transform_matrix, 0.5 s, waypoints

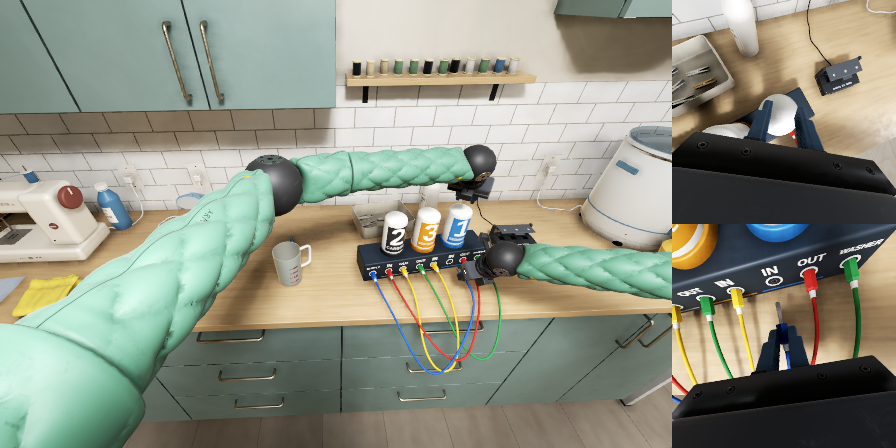R 812 -337 55, 48 15 -86, 30 -95 0, 13. L 949 -321 261, 53 -22 -82, -39 -92 0, 32. Base. Head 6 38. Camera 155 1 754, 78 8 -62, 10 -99 -1
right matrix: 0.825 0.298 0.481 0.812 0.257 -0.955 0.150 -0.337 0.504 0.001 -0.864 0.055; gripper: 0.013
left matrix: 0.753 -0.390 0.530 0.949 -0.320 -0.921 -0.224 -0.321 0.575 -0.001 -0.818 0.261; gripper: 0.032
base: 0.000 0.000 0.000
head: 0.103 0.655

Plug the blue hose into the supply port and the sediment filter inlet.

right matrix: 0.823 0.299 0.482 0.828 0.260 -0.954 0.148 -0.332 0.504 0.003 -0.863 0.046; gripper: 0.000
left matrix: 0.755 -0.387 0.529 0.949 -0.315 -0.922 -0.226 -0.322 0.575 0.004 -0.818 0.247
head: 0.101 0.655
